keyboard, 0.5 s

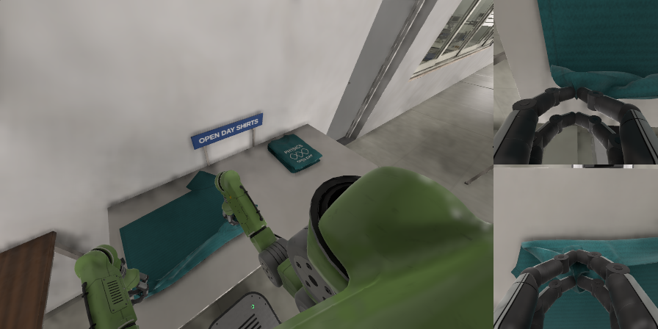R -51 736 357, 8 99 -11, -82 0 -57, 0, tips 18 -3 146, 18 5 148, -18 8 144, -18 -7 144. L -409 799 81, 14 97 -21, 82 0 57, 0, tips 18 8 143, 18 -8 143, -18 -5 142, -18 5 142. Base. Head -34 46. Camera 1682, 0 72 70, 100 0 0

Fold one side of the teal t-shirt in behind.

R> a41 f21 w54 k2 l1 L> a20 f8 w27 k3 l2
